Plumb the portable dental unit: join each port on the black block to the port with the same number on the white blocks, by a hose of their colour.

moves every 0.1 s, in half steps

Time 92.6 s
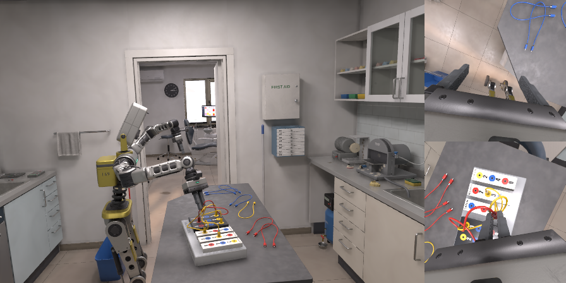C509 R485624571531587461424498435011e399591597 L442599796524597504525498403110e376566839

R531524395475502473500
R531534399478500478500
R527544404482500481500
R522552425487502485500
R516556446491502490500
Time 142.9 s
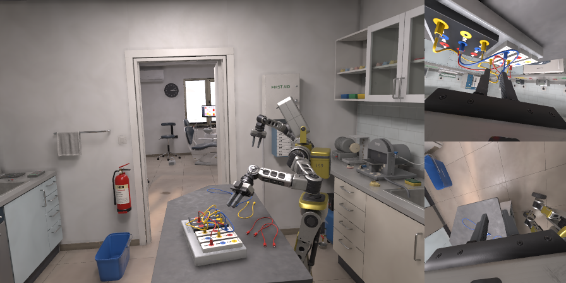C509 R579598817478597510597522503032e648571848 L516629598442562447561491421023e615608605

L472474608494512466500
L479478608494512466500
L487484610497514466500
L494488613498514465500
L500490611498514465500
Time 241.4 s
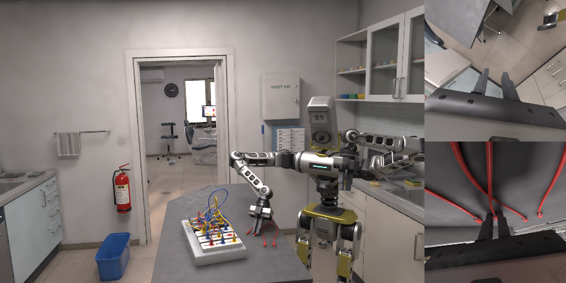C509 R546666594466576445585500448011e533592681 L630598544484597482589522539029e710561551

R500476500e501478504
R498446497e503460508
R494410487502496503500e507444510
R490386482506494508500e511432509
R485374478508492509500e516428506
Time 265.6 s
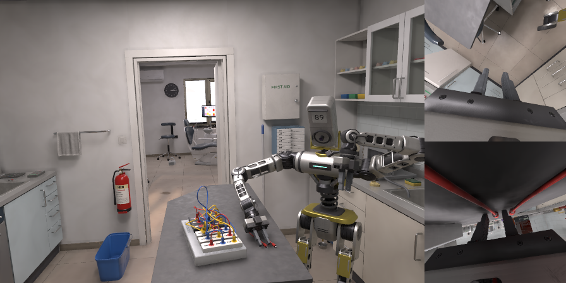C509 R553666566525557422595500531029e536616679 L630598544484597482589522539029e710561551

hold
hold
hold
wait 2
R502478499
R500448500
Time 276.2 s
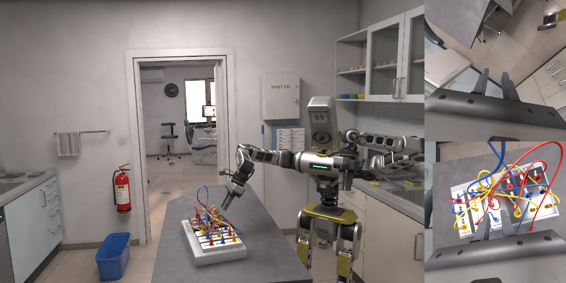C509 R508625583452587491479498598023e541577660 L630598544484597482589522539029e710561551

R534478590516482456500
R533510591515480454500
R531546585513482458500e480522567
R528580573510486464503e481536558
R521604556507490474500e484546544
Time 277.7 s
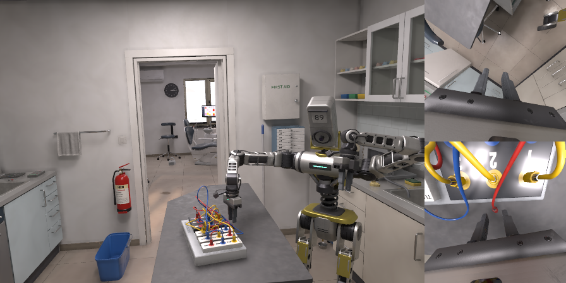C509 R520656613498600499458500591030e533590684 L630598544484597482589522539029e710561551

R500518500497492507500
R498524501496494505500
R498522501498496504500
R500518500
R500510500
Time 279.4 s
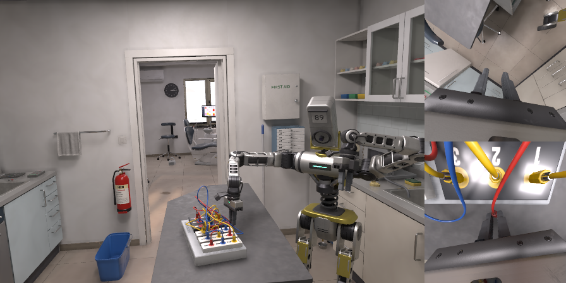C509 R520659613494600497454500589011e533592685 L630598544484597482589522539029e710561551

R496418498
R492396496
R486384493499502503500
R483380490e509450484
R481378489499502503500e512448478
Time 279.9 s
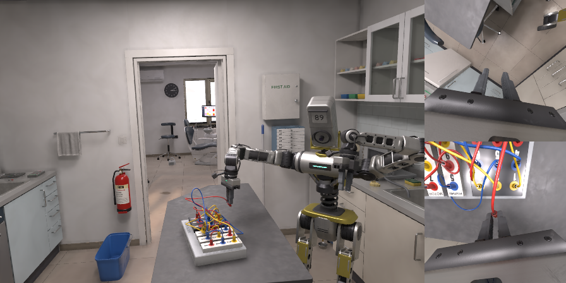C509 R516629611493600496455500589011e534582684 L630598544484597482589522539029e710561551

R479378487501502504500e514450471
R476382485499504506500e516452467
R469386482498506508500e521450459
R457394476497510517500
R446410466493514526500
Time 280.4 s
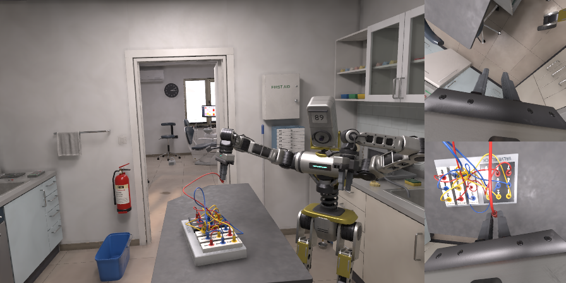C509 R507597606482598495461498592011e540568674 L630598544484597482589522539029e710561551

R433450458490518536500
R423494458487522542500
R427542460487520538500
R438580465488516529500
R450604473490512521500
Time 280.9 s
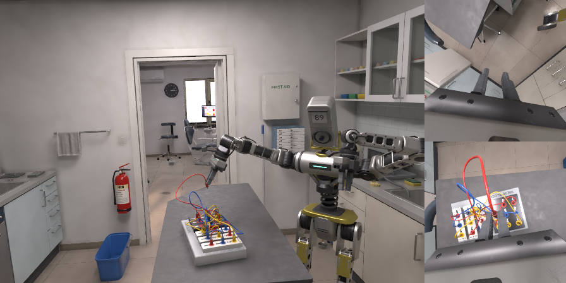C509 R489604596452587492479497598011e541569667 L630598544484597482589522539029e710561551

R462616480493506514500
R472620483495504511500
R478616486496504508500
R483602490496502505500
R488584493498502504500
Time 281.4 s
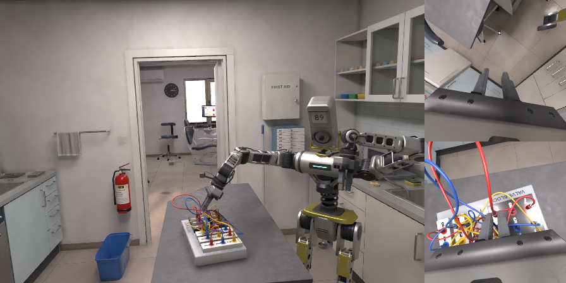C509 R482634592444582490483500598011e537583665 L630598544484597482589522539029e710561551

R493562497
R499540498
R500520500
hold
hold
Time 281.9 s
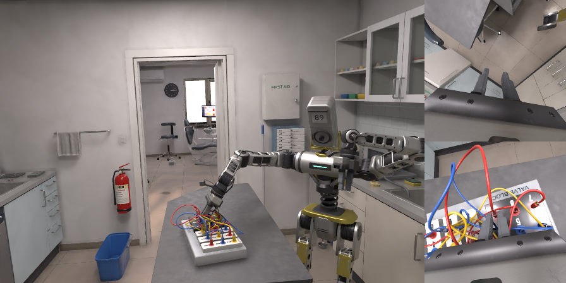C509 R482642591444582490483500599011e537587664 L630598544484597482589522539029e710561551

hold
hold
hold
R498508501
R498516501
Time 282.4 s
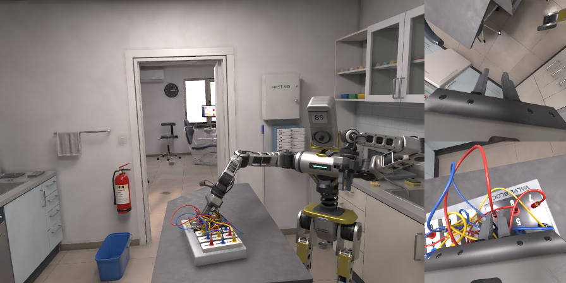C509 R481643591444582490483500599011e537587664 L630598544484597482589522539029e710561551

R498518501
R498516501
R499514498
R499514498
R502514499499498498500
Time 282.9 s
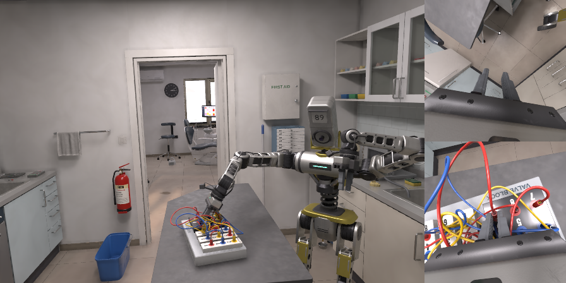C509 R481646592443582490483500599011e537589664 L631598545484597482589522539029e710561551

R502518499501498497500
R502518499
hold
hold
R502528499501500494500
R502538499
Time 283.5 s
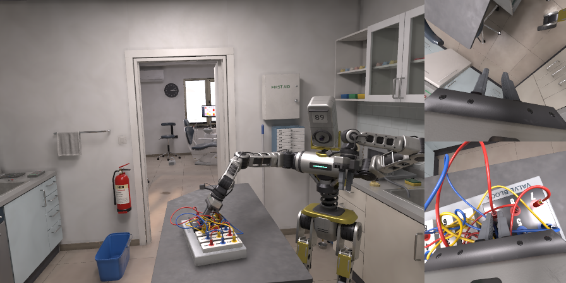C509 R481646592443582490483500599011e537589664 L631598545483597482589523539029e710561551

R502544499503500493500
R502550499
R503556501502498496500
R503560501501498497500
R500558500504498485500
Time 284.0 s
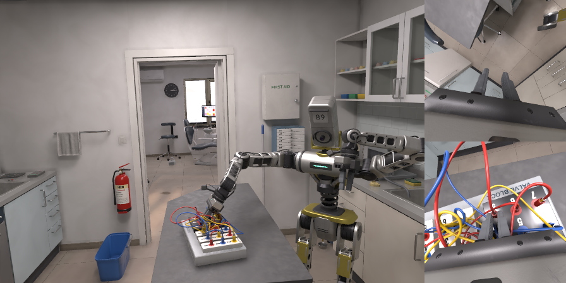C509 R482647592441580489483501599011e537590664 L631598545483597481589523539029e710561551

R497554499508498473500
R498550501507500481500
R500550500502500496500e501512497
Re501508497
hold
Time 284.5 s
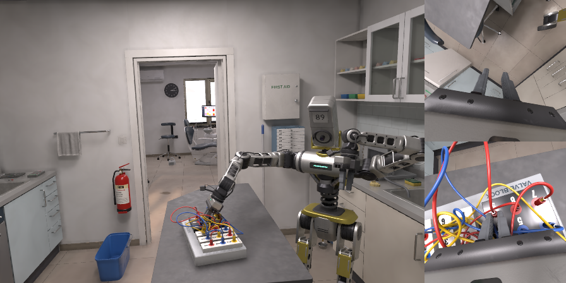C509 R482648592444582490484501599011e537590663 L631598545483597481589523539029e710561551

hold
R497552499503498486500
R497552499505498482500
R497554499505498479500
R496552501505498482500
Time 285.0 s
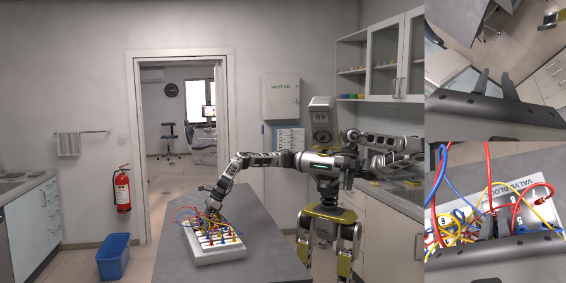C509 R482648592449585491483501599011e537590662 L632598545483597481589523539029e710561551

R494552499504498485500
R494552499503500491500
R496554501499500498500
R498554501496500505500
R500554500500498507500
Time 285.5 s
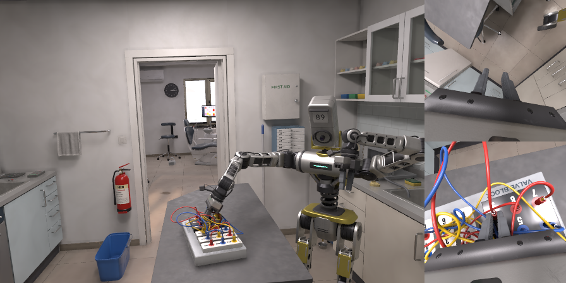C509 R482648592444582488483503599011e537590663 L631598545483597482589523539029e710561551

R500554500505498504500
R497552499508498494500
R496552498512498485500
R497552499508498483500
R497552499501498487500
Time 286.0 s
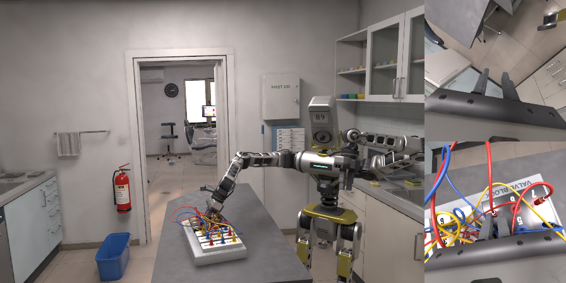C509 R482648592443582491483499599011e537590662 L631598545483597481589523539029e710561551

hold
hold
hold
R494536499501500494500
R494520499501500497500
R494506499502498499500
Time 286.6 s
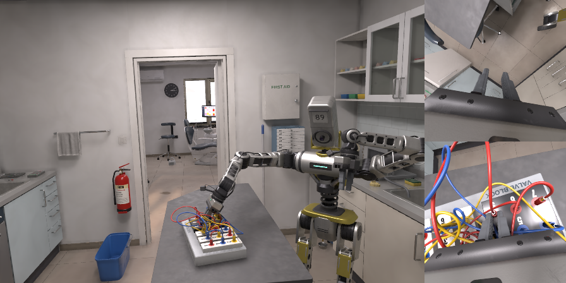C509 R482648592444582490483500599011e537589663 L631598545483597482589523539029e710561551

R493496497501498502500
R493494497
R493492497
hold
hold
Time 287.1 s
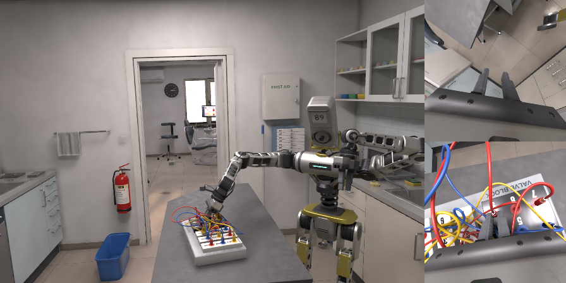C509 R482648592444583491483499598011e537589663 L630598544484597482589522539029e710561551

R493492497498500504512
hold
R494494499
hold
R506492501
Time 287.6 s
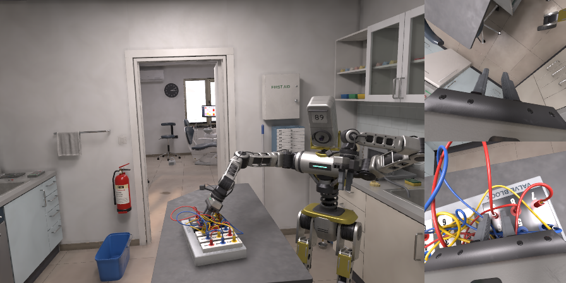C509 R481646592443582490483500598023e537588664 L630598544484597482589522539029e710560551

R517470503
R531438506
R542406508
R552390516501498497500
R560388525501498494500
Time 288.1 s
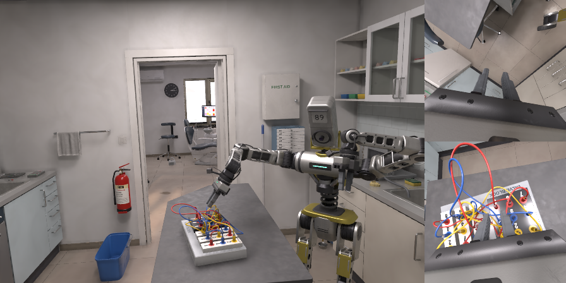C509 R492624594444582489482500598023e537579670 L630598544484597482589522539029e710561551

R570398532502494489503
R580414540503490483500
R593438548503488479500e505468554
R602462552503484472500e503480558
R609476554503482469529 L500500500500500500526
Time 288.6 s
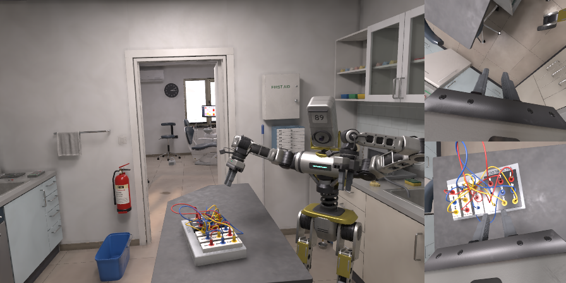C509 R517606607462591485470503595041e538569684 L630598544484597482589522539029e710561551

R609480554502482470500
R602478552502482474527 L500500500500500500540
R590474543503486479500 L500500500500500500528
R571476534500490483528 L500500500500500500539
R550480524499494488500
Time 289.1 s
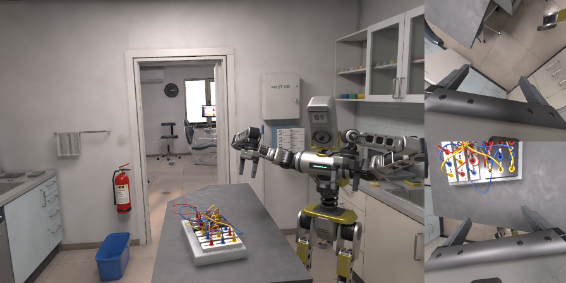C509 R541599618482597482459510591110e538569695 L630598544484597482589522539110e710561551

R529486514500496493500
hold
hold
hold
hold
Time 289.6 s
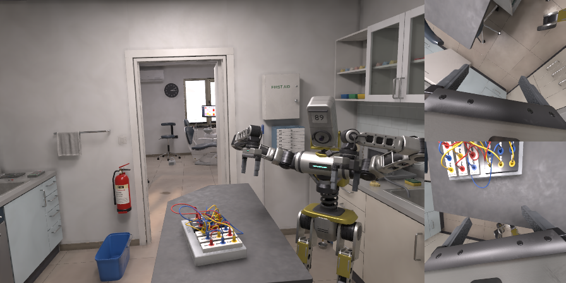C509 R543598620484597482458510590110e539569697 L630598544484597482589522539110e710561551

hold
hold
hold
hold
hold
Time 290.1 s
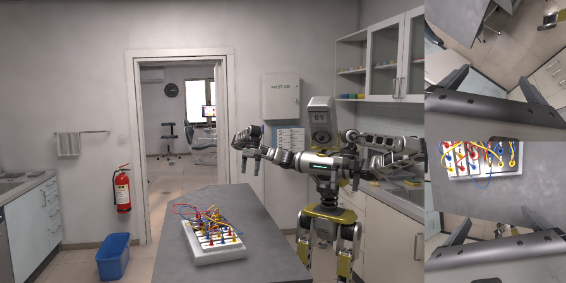C509 R543598619484597482458510590110e539569696 L630598544484597482589522539110e710561551

done
